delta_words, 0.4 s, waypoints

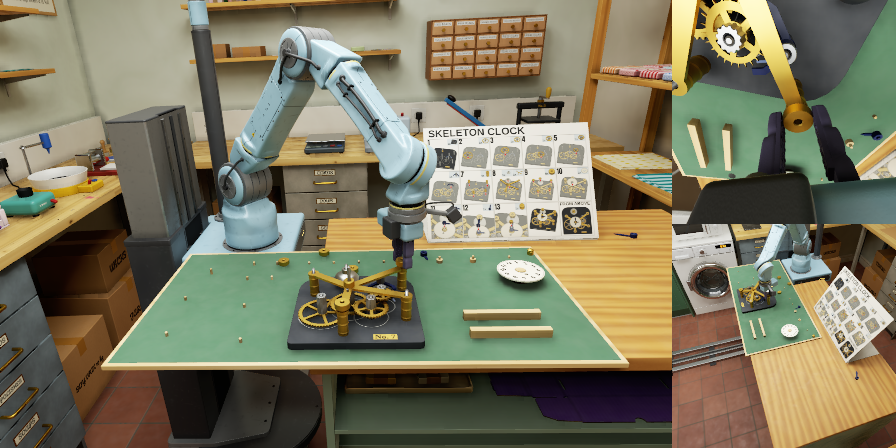R 116 390 753, 0 100 0, -40 0 92, 24. Base. Camera 482, -2 38 93, 100 5 0

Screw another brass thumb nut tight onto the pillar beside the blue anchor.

R left 14 down 2 near 1 cw 55 close 8 B500500500
